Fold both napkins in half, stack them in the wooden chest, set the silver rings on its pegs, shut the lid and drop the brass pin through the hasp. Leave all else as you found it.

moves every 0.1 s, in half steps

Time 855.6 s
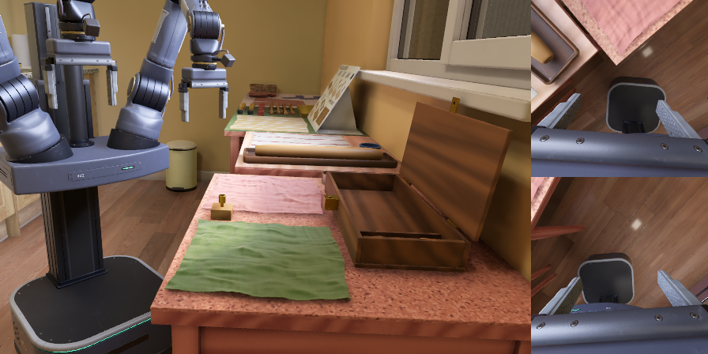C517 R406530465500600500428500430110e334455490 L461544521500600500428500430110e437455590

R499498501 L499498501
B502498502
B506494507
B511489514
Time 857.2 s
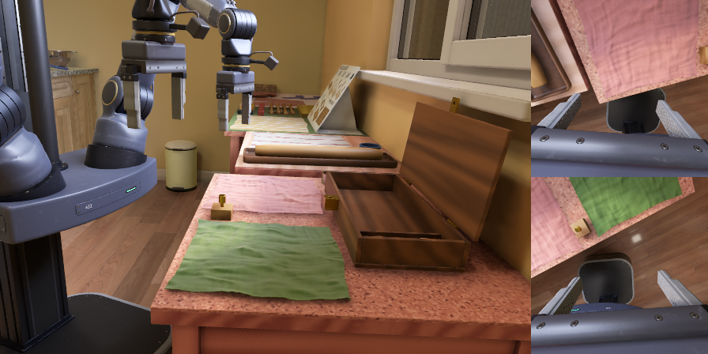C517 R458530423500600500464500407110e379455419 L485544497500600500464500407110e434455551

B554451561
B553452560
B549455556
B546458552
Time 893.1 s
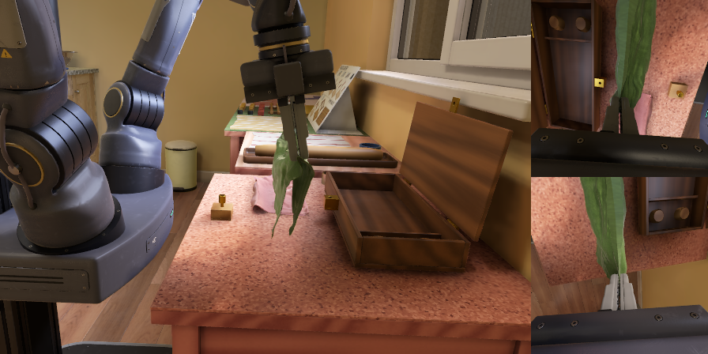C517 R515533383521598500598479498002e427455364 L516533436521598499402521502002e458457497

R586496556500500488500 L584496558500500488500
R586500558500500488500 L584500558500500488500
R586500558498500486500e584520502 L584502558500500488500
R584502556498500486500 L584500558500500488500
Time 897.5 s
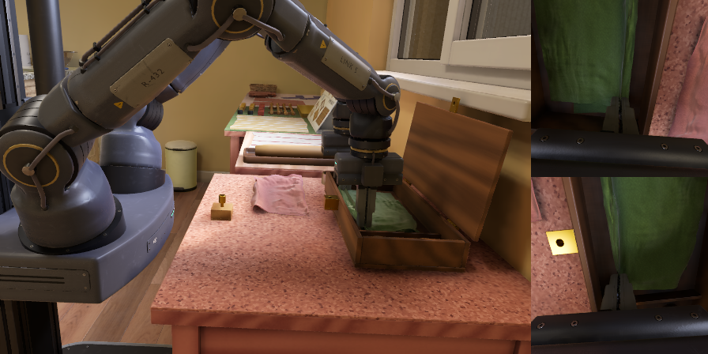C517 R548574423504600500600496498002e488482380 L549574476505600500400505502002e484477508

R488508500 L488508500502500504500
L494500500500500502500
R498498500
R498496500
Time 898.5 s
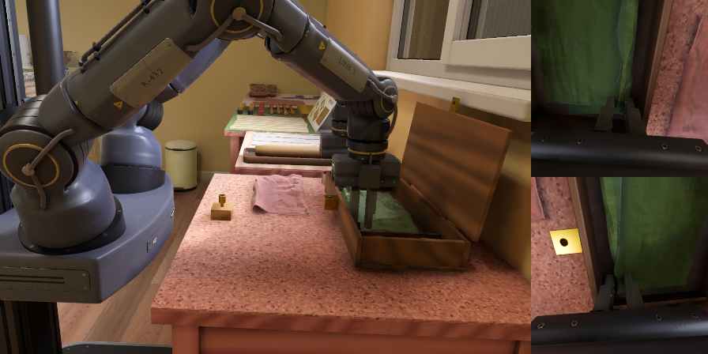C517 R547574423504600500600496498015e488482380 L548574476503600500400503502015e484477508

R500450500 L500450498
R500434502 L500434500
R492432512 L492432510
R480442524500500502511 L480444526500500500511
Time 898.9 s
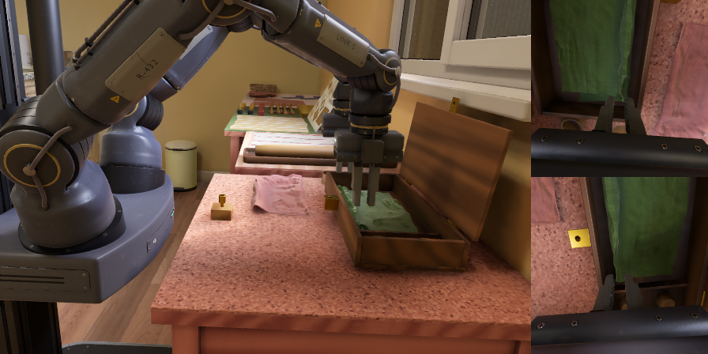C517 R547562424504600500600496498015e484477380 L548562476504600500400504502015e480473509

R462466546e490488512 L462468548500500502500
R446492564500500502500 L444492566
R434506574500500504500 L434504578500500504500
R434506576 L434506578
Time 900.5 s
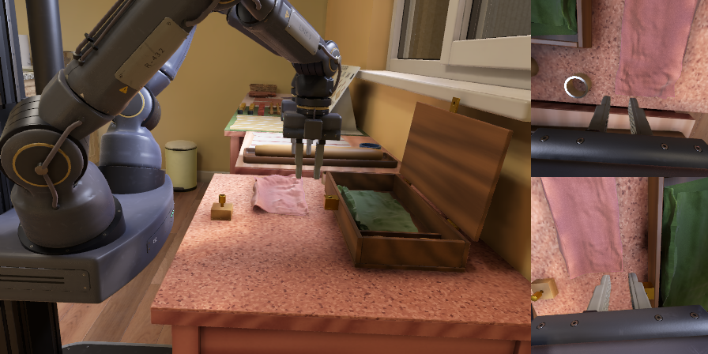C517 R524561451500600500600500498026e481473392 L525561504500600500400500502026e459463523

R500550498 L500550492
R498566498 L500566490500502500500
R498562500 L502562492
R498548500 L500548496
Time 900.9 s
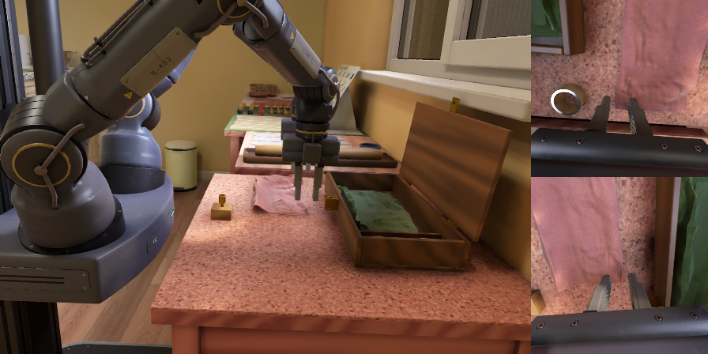C517 R525573451500600500600500498026e485477394 L526573503500600500400500502026e466467523

R498534500500502498500 L498532498
R498526498 L498526498
R498514500 L498514498
R496504498500500500491 L496504498500500500490
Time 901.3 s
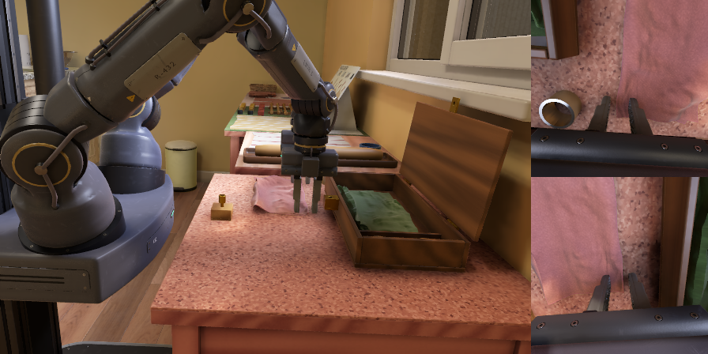C517 R524579451500600500600500497026e487479395 L526579502500600500400500502026e469469523

R490502498 L492502498
R486502498500500500483 L486500500500500500483
R484502500 L484500500
R488502500 L488500500500500500497
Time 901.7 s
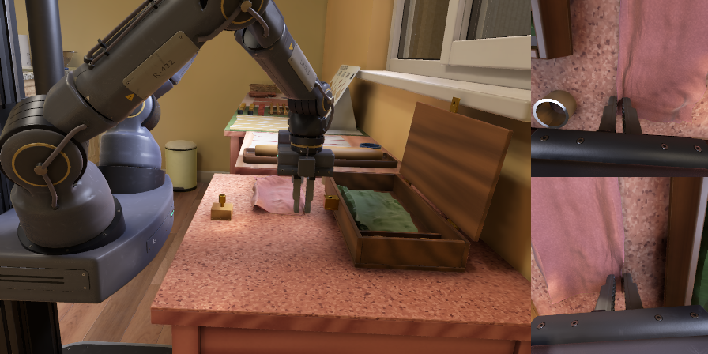C517 R522579451500600499600500497009e486478395 L524579502500600500400500502008e468468523

R492502500 L490500500500500500500
L494500500500500500505
hold
R494502498 L496500500500500500495
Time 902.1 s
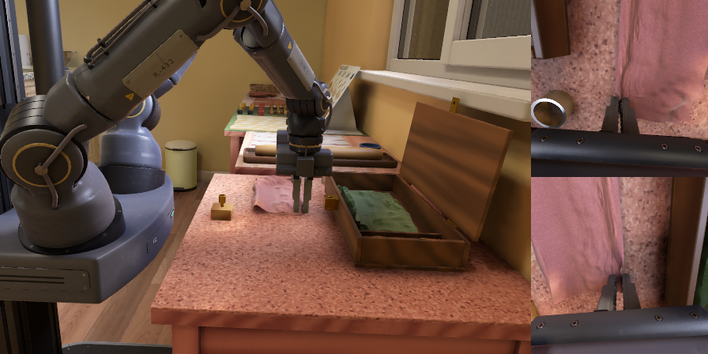C517 R522579451501600499600499497008e486478395 L523579502500600500400500503003e468468523

hold
hold
hold
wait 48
R494490498 L498488500
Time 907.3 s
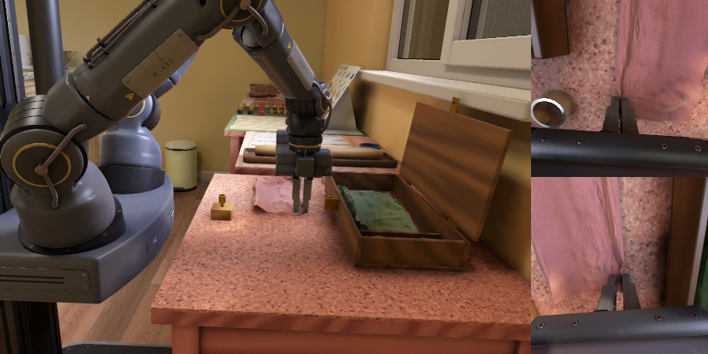C517 R522579451501600500600499497008e486478395 L523579502500600500400500503002e467468523

R494474498500500498500 L496472500500500498500
R494446500502500494495 L494444498500500494500
R494422500500500494493 L494422498500500492500
R494406500500500492500 L494406498500500492500
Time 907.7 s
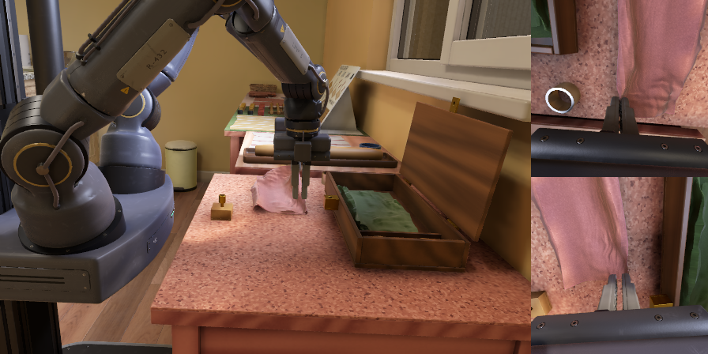C517 R521568451504600500600496497007e481473393 L522568502504600500400504503002e460463523

R494400500500500490500 L494402498500500492500
R492402498500500490500 L492402500500500490500
R494406498500500492500 L494406498500500490500
R496442500 L496442498
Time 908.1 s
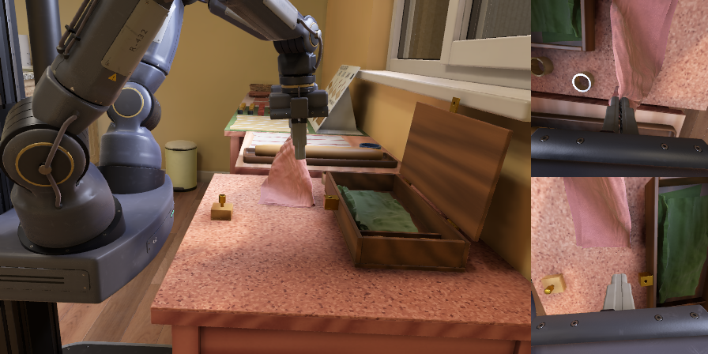C517 R520547451511599500599489497000e471465390 L521547502511599500401511503002e446458523

R498484498500500498500
R500502498
hold
hold
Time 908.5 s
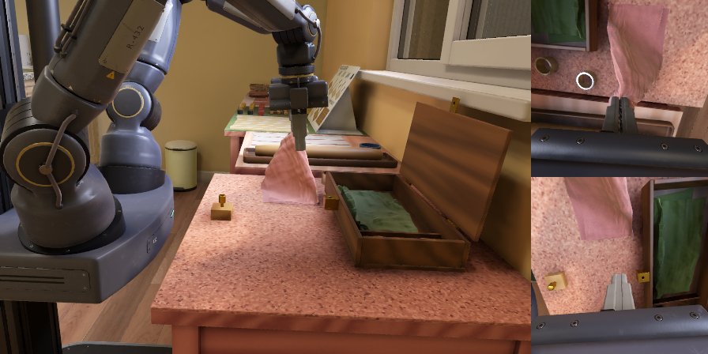C517 R520545451512599500599488498000e470464389 L521546502511599500401511503002e445458523

hold
L498498498
hold
hold
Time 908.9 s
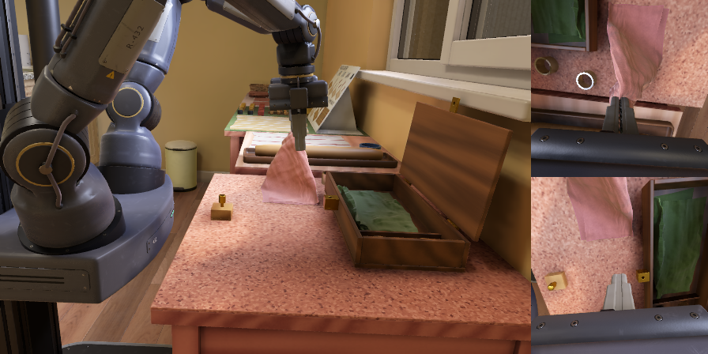C517 R520545451512599500599488497000e470464389 L521545502511599500401511503002e445458523

L498498500
hold
hold
hold
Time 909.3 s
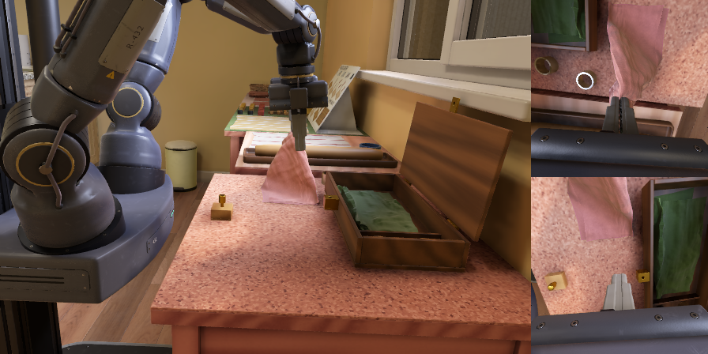C517 R520545451511599500599489497000e470464389 L521545502511599500401511503002e445457523

hold
hold
hold
R502506504502498500526
R506518510506494500500
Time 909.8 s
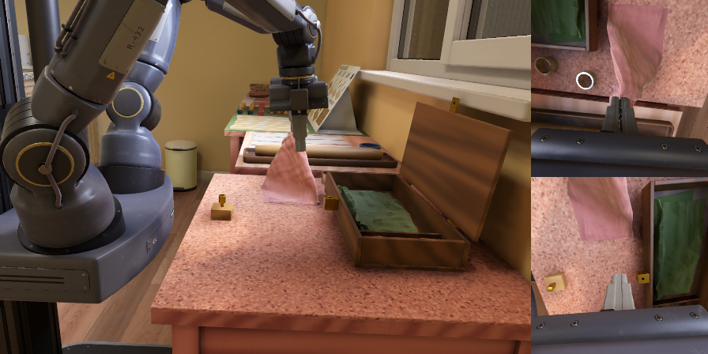C517 R520547452511599501599489498000e471465389 L521545502511599500401511503002e445457523

R514534520512488500500
R522548528516482502500
R526556532518480502500
R526558534518480500500
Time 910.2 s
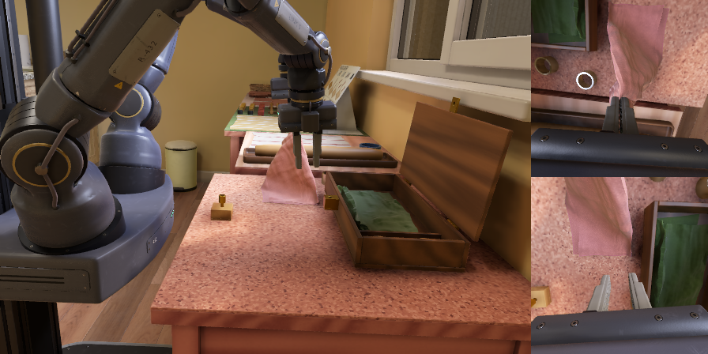C517 R525557458509599514599490510026e477470389 L521545502511599500401511503002e445458523

R524556534518480500500
R524552532518482500500
R518540524514486500500
R510524512508492500500
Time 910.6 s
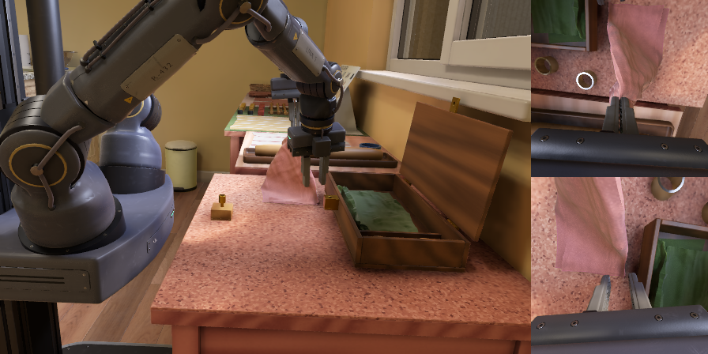C517 R530567464506597525597488521026e486478389 L521545502511599500401511503002e445457523

R504510506
hold
hold
hold
R498504502
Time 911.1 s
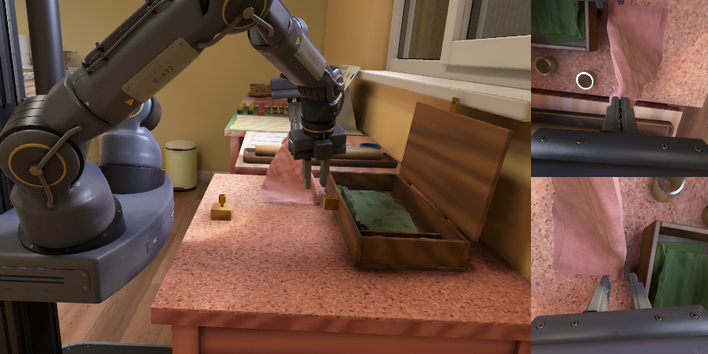C517 R530568464506596526597488521026e487480389 L521545502511599500401511503002e445457523

R498512504
R500520506
R500524508
R500526510
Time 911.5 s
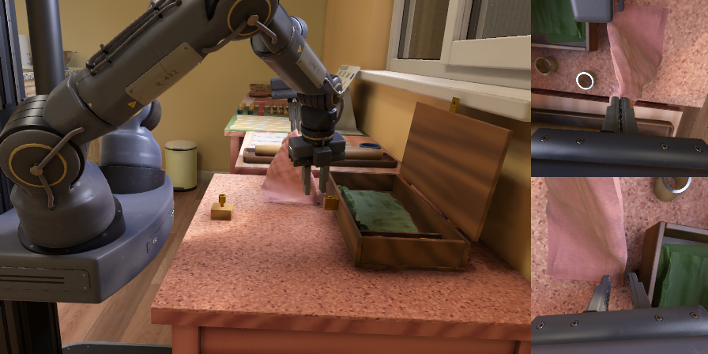C517 R530573466506596526597488521026e489482391 L521545502511599500401511503002e445457523

R500524508
R500520508
R498516506
hold
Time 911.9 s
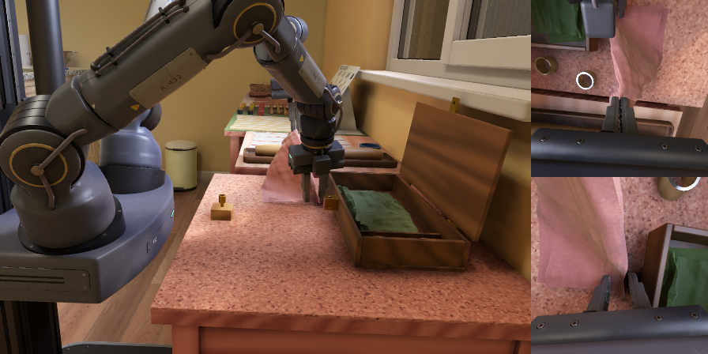C517 R531577468506596526597488521026e491484394 L521545502511599500401511503002e445457523

R496502500502500500491
R490500498
R486500496500500500483
R486502496
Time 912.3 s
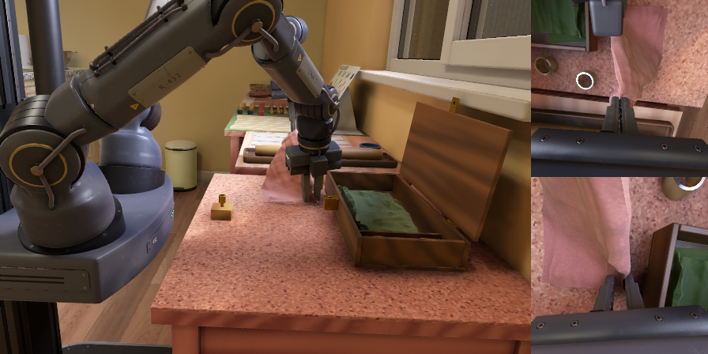C517 R529578468506596526597488521009e490483393 L521545502511599500401511503002e445457523

R488502496
hold
R494500498
hold
R498500498500498500495
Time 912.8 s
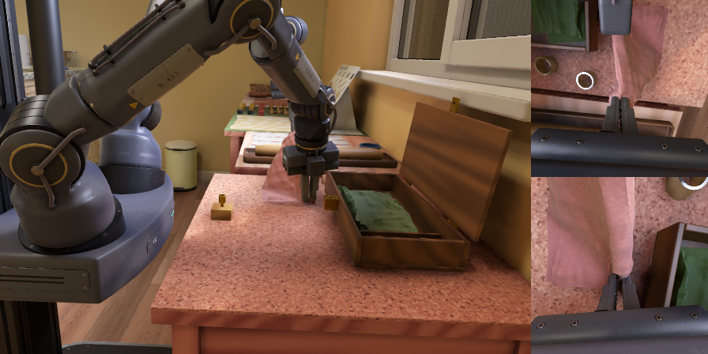C517 R528578467506596526597488521007e490483393 L521545502511599500401511503002e445457523

hold
R498500500500500500500
hold
hold
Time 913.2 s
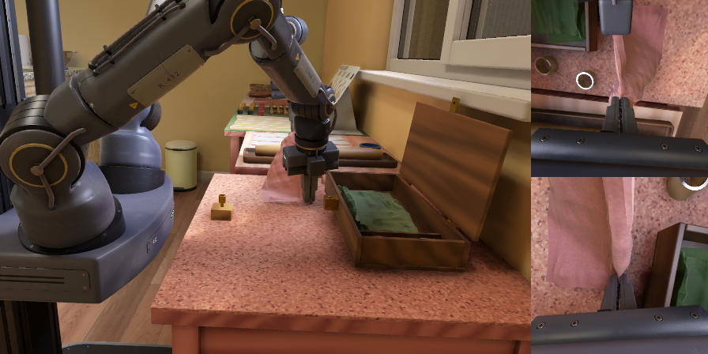C517 R528578467506596526597488521002e490483393 L521545502511599500401511503002e445457523

hold
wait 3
R496490494498502500500
R494478488496506500500
R490460480492510500500
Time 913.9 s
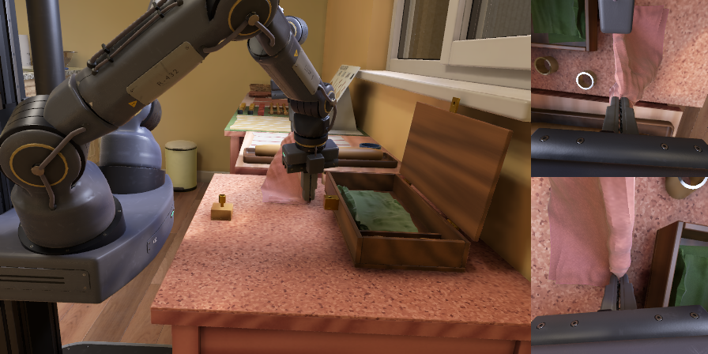C517 R527576466506597525597488520002e488481393 L521545502511599500401511503002e445457523

R486446472488512498500
R484438468486514498500
R484432468486514498500
R484432466486514500500
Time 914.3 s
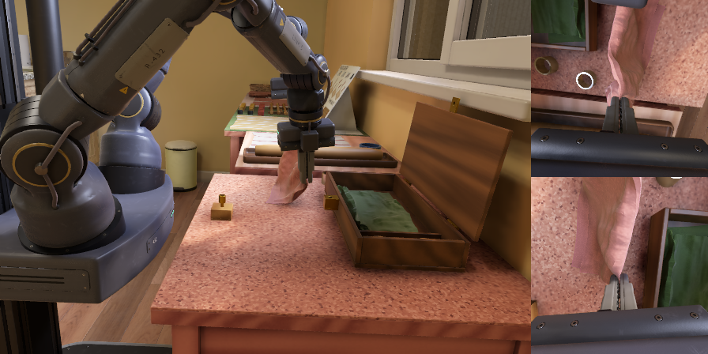C517 R524563460510598515599489511002e480472392 L521545502511599500401511503002e445457523

R482434466484516500500
R482436468484516500500
R484438470486514498500
R488454478490510498500
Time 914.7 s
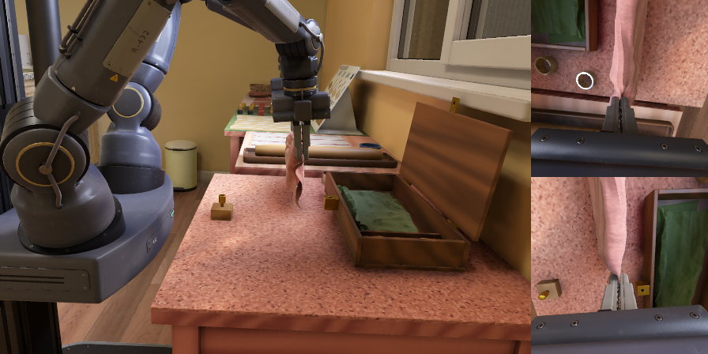C517 R521550453511599503599489501002e472465391 L521545502511599500401511503002e445457523

R492470484494506500500
R496486492
hold
hold
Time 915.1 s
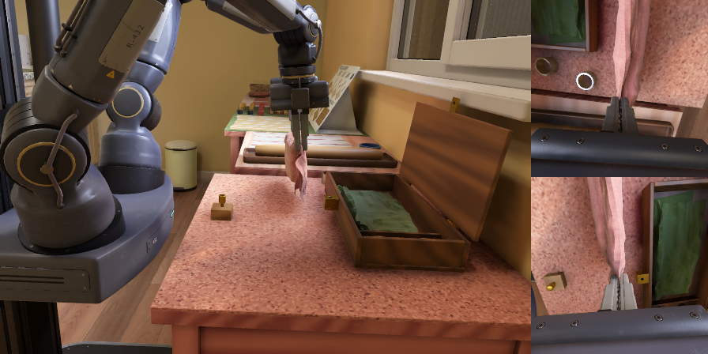C517 R520546452511599500599489499002e470464391 L521545502511599500401511503002e445458523

hold
hold
hold
hold
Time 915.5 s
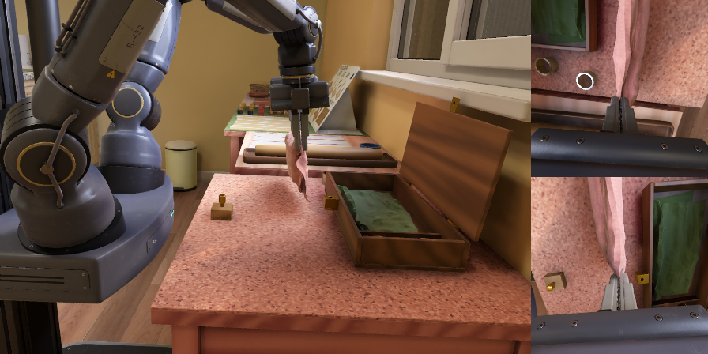C517 R520546452511599500599489499002e470464391 L521545502511599500401511503002e445457523

hold
hold
hold
hold
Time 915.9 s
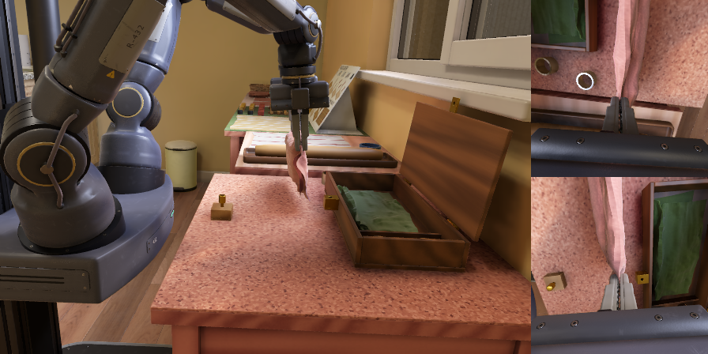C517 R520546452511599500599489499002e470464391 L521545502511599500401511503002e445457523

hold
hold
hold
hold
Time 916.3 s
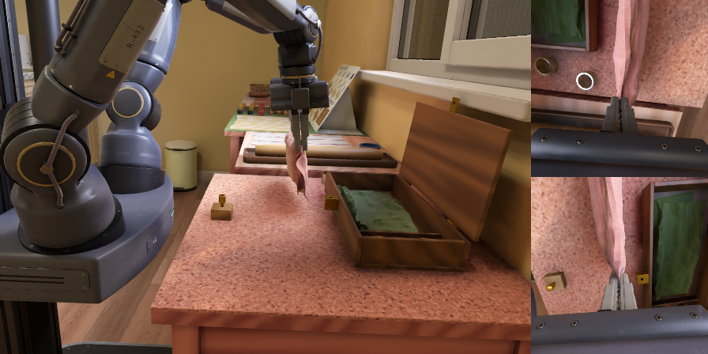C517 R520546452511599500599489499002e470464391 L521545502511599500401511503002e445457523

hold
hold
hold
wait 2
R498486498500502498500 L498486500
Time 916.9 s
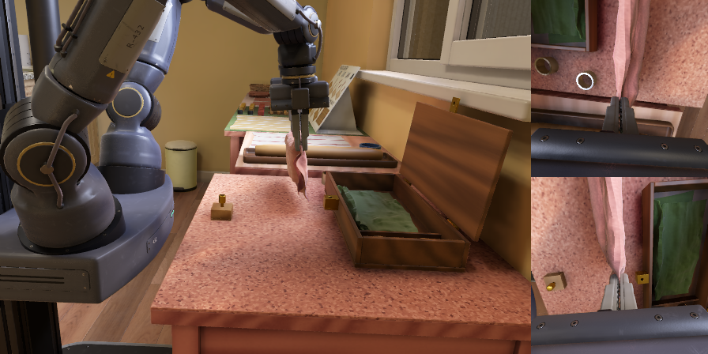C517 R520546452511599500599489499002e470464391 L521545502511599500401511503002e445457523

R498472496500502496500 L498472498500500496500
R506450492500500494500 L506450494500498492500
R520438484500500490500 L520436486500498490500
R546450472498500486500 L548448474500500486500
